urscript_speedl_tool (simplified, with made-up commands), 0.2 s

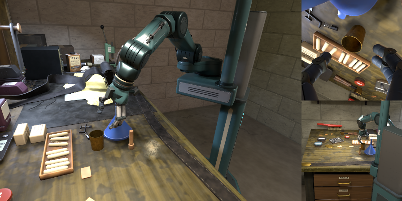R -130 299 526, -40 91 3, 71 33 -62, 59, tips 0 -37 122, 10 36 123, -10 36 123. Camera 414, 2 40 92, 100 -4 0

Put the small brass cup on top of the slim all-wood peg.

speedl(in_tool([-0.009, -0.017, 0.024, -0.34, 0.09, 0.63]), a=5)
rq_move(112)
set_thumb([0.000, 0.000, 0.000])
set_index([0.000, 0.000, 0.000])
set_middle([0.000, 0.000, 0.000])
